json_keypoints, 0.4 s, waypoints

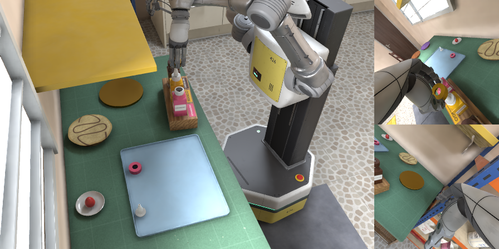R 407 -418 1064, 0 0 -100, 100 0 0, 104, tips 9 -10 133, 25 112 135, 7 113 135, -11 113 131. L 520 -51 1056, 1 0 -100, -46 -89 0, 38, tips 14 -22 134, 25 -76 135, 6 -76 136, -11 -70 131. Base. Camera 960 938 1815, -31 -63 -71, -90 44 0
{"right": {"points": [407.1, -418.3, 1184.2, 345.0, -418.4, 1064.3, 468.7, -418.4, 1064.0], "thumb": [8.8, -10.0, 133.1], "index": [24.9, 112.3, 134.9], "middle": [6.5, 112.7, 135.3], "ring": [-11.4, 113.1, 131.3]}, "left": {"points": [519.6, -50.6, 1176.4, 506.9, -76.7, 1056.3, 534.0, -24.9, 1056.4], "thumb": [13.8, -21.5, 133.9], "index": [25.3, -75.9, 135.3], "middle": [6.5, -76.3, 135.8], "ring": [-11.1, -70.3, 131.3]}, "base": [0.0, 0.0, 0.000]}

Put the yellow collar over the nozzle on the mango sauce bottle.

{"right": {"points": [407.1, -418.7, 1184.0, 344.9, -418.7, 1064.1, 468.6, -418.7, 1063.8]}, "left": {"points": [518.8, -54.6, 1154.4, 509.5, -73.9, 1034.3, 529.6, -35.5, 1034.4], "thumb": [13.8, -26.5, 134.0], "index": [24.2, -73.1, 134.1], "middle": [6.5, -73.1, 134.4]}, "base": [-0.1, 0.2, 0.000]}
